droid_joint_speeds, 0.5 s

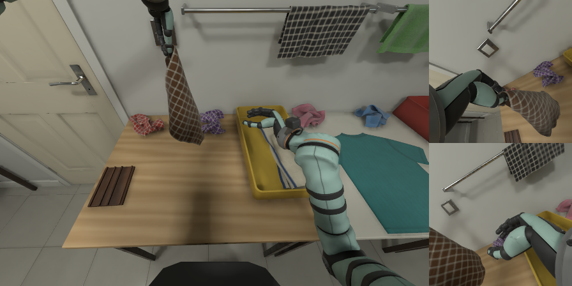R joints 26 18 -5 130 46 -76 107, 517 -104 261, 40 88 -26, 91 -42 0, 31, tips 13 17 105, 18 61 106, 3 61 105. L joints 124 48 -80 77 125 -118 115, 570 111 427, -6 -1 -100, -93 -38 6, 0, tips 14 -39 103, 19 -44 106, 4 -34 103. Torso joints 235. Base. Head 0 40. Camera 148 -1 558, 67 0 -74, 0 -100 0

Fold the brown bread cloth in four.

[0.00, 0.00, 0.00, 0.00, 0.00, 0.00, 0.00, 0.61, 0.000, 0.000, 0.000, 0.000, 0.000, 0.000, 0.000, 0.000, 0.000, 0.15, -0.35, -0.34, -0.42, 0.25, -0.41, 0.15, 1.00, 0.000, 0.000, 0.000, 0.000, 0.000, 0.000, 0.000, 0.000, 0.000, 0.000, 0.000, 0.000, 0.000, 0.00, 0.00]
